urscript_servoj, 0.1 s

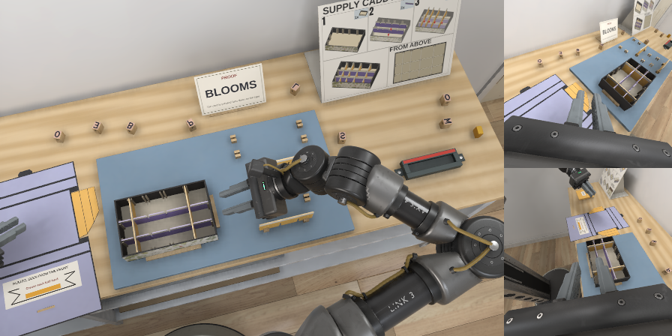R joints 94 85 -86 132 -44 29 -111, 390 -276 1150, 16 80 -58, 99 -13 9, 26. L joints 98 58 -123 123 -9 -11 -95, 528 188 1038, 47 -67 -57, -82 -57 0, 14. Torso joints 800. Base. Camera 96 -232 2072, 35 -12 -93, -32 -95 -1
servoj([1.6421, 1.4791, -1.4984, 2.3117, -0.7597, 0.5018, -1.9324]) # right
rq_move(194) # right
servoj([1.7104, 1.0114, -2.1473, 2.1422, -0.1581, -0.1906, -1.6581]) # left
rq_move(222) # left
set_torso([0.800])
set_base([0.000, 0.000, 0.0000])

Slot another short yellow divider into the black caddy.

servoj([1.5338, 1.5146, -1.5644, 2.1953, -0.7651, 0.5622, -2.1671]) # right
set_base([0.000, 0.000, 0.0003])
